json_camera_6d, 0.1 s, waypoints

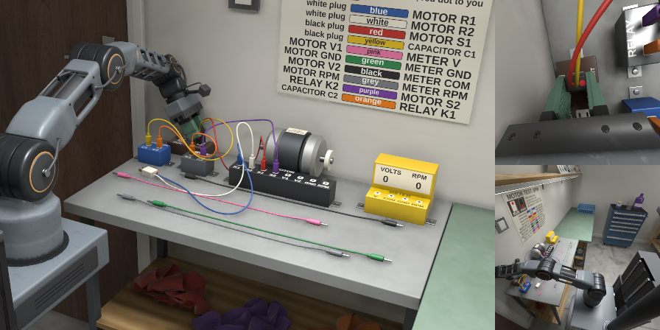R -139 -89 1713, 45 88 16, -41 37 -83, 25. Base. Camera 1492, 3 -91 -41
{"arm": {"position": [-0.139, -0.089, 1.713], "rotation": [0.791, -0.311, -0.527, -0.410, 0.369, -0.834], "gripper": 0.025}, "base": [0.000, 0.000, 0.000]}

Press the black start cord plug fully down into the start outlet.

{"arm": {"position": [-0.139, -0.078, 1.718], "rotation": [0.793, -0.308, -0.525, -0.410, 0.367, -0.835], "gripper": 0.000}, "base": [0.000, 0.000, 0.000]}
